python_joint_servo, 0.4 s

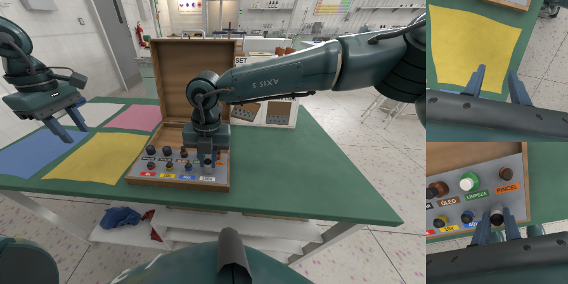R joints 116 5 -107 95 -64 75 -98, 387 50 872, 0 0 -100, 2 -100 0, 22. L joints 143 75 -125 105 -74 103 117, 385 408 954, 0 0 -100, -100 1 0, 41. Torso joints 245. Base. Head 6 40. Camera 114 8 1182, 76 8 -64, 10 -100 0
right.servo_j([2.024, 0.085, -1.868, 1.653, -1.122, 1.308, -1.719])
right.gripper.move(0.022)
left.servo_j([2.491, 1.312, -2.175, 1.827, -1.293, 1.798, 2.041])
left.gripper.move(0.041)
torso.move(0.245)
base.move(0.000, 0.000, 0.000)
head.move(0.098, 0.700)

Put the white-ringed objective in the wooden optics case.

right.servo_j([2.012, 0.083, -1.878, 1.657, -1.135, 1.295, -1.714])
right.gripper.move(0.017)
